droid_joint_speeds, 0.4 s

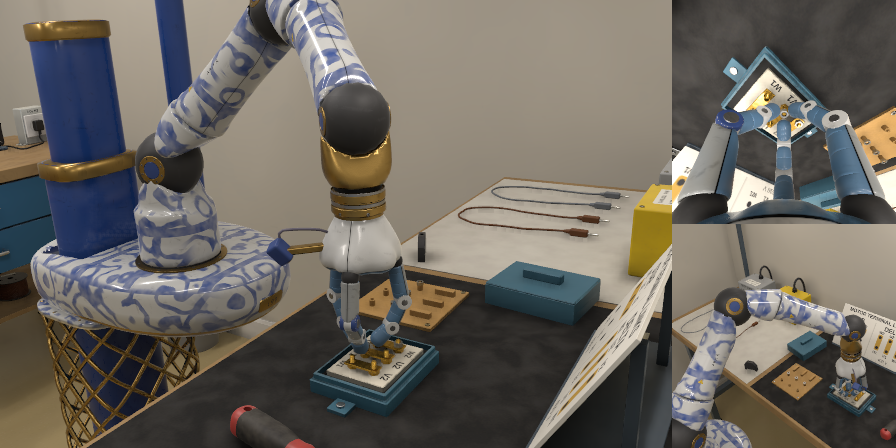R joints -15 42 -50 91 35 63 -148, 539 -156 50, 1 -1 -100, -25 97 -1, 13, tips 0 -14 146, 13 7 147, -13 7 146. Torso joints 424. Base. Camera 900 -715 402, -55 78 -31, 83 56 -5

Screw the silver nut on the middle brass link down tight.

[-0.02, 0.02, -0.03, -0.01, 0.02, 0.01, 0.17, 0.97, 0.000, 0.012, 0.001, -0.010, -0.006, 0.000, 0.009, -0.004, 0.002, 0.000, 0.000, 0.000, 0.000]
